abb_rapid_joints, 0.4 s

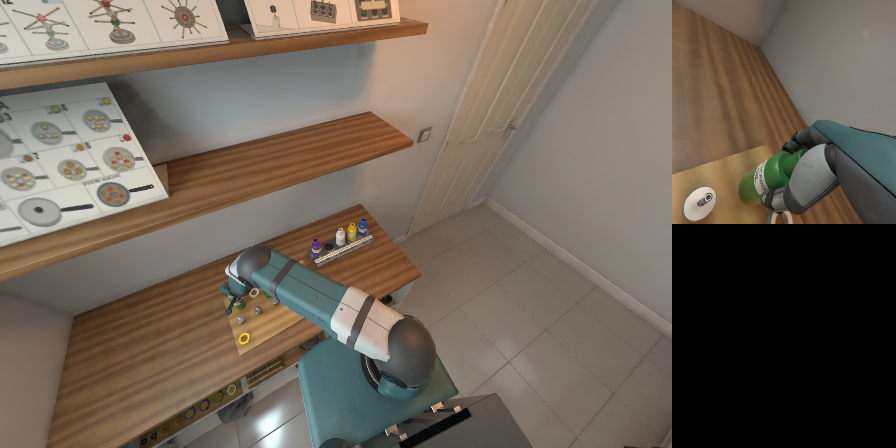R joints -42 82 73 -11 0, 531 439 97, 0 0 -100, 75 66 0, 43, tips 15 17 124, 22 75 126, 4 75 125. Torso joints 931. Base. Camera 13 148 1059, 61 -21 -76, -33 -94 0
MoveAbsJ [-41.7,81.5,72.5,-11.0,0.1], vmax, fine, tool0;
g_MoveTo 43.2;
Set_thumb [15.1,16.9,124.4];
Set_index [21.6,75.2,125.5];
Set_middle [4.4,75.0,125.2];
Set_torso [931.3];
Set_base [0.0,0.0,0.0];

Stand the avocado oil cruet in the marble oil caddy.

MoveAbsJ [-40.4,74.1,80.3,-11.3,-0.1], vmax, fine, tool0;
g_MoveTo 28.3;
Set_thumb [16.1,33.3,121.4];
Set_index [21.0,64.2,123.5];
Set_middle [4.7,68.4,123.4];
Set_base [0.2,0.0,0.0];
